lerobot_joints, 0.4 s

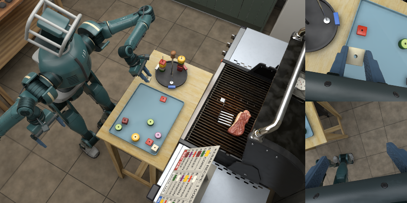R joints 156 82 -105 121 -66 114 -137, 303 -361 284, 29 -1 -96, 0 -100 1, 110. L joints 107 53 -90 133 -108 93 91, 428 199 152, 56 12 -82, 21 -98 0, 31. Torso joints 413. Base. Camera 943 -515 1453, -27 40 -87, 83 56 0
{"right_j1.pos": 155.6, "right_j2.pos": 81.9, "right_j3.pos": -105.3, "right_j4.pos": 121.2, "right_j5.pos": -66.4, "right_j6.pos": 114.3, "right_j7.pos": -136.8, "right_grip.pos": 100, "left_j1.pos": 107.3, "left_j2.pos": 53.4, "left_j3.pos": -90.4, "left_j4.pos": 133.3, "left_j5.pos": -108.2, "left_j6.pos": 93.4, "left_j7.pos": 90.6, "left_grip.pos": 28, "t1.pos": 412.6, "forward.pos": 0.0, "left.pos": 0.0, "turn_left.pos": 0.0}

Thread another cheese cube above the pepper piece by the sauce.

{"right_j1.pos": 155.7, "right_j2.pos": 81.8, "right_j3.pos": -105.3, "right_j4.pos": 121.1, "right_j5.pos": -66.3, "right_j6.pos": 114.4, "right_j7.pos": -136.8, "right_grip.pos": 100, "left_j1.pos": 108.7, "left_j2.pos": 75.5, "left_j3.pos": -84.7, "left_j4.pos": 136.8, "left_j5.pos": -102.5, "left_j6.pos": 89.7, "left_j7.pos": 68.0, "left_grip.pos": 23, "t1.pos": 412.1, "forward.pos": 0.0, "left.pos": 0.0, "turn_left.pos": 0.0}
